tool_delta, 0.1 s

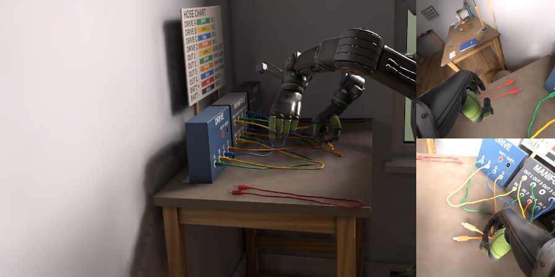R 358 473 1598, 2 98 -19, -100 1 -5, 0, tips 17 37 107, 19 50 108, 7 44 64, -10 41 57, -21 41 52. L 151 366 1317, -23 97 8, 31 0 95, 9, tips 18 -30 106, 18 -65 108, 7 -43 74, -10 -40 66, -22 -39 59. Base. Camera 504, -2 26 97, 100 7 0

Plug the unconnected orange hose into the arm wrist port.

R499501496500500501500t502518489i503485489m500501499r499501499l500500500 L500500500500500500501t499500500i500500499m500500500r500500500l500500500 B500500500
